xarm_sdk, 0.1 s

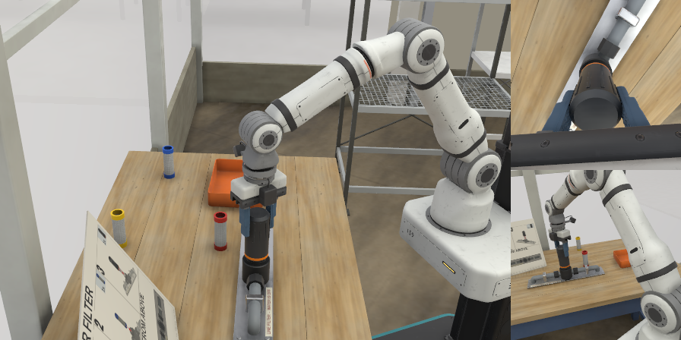R 638 11 950, 0 -1 -100, -98 -18 0, 52. Camera 1075 988 1676, -35 -80 -48, -92 39 3
arm.set_servo_cartesian([637.6, 11.4, 949.9, 179.8, -0.3, -79.5])
arm.set_gripper_position(400)

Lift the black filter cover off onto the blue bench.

arm.set_servo_cartesian([637.9, 11.4, 950.5, 179.4, 0.0, -53.0])
arm.set_gripper_position(325)
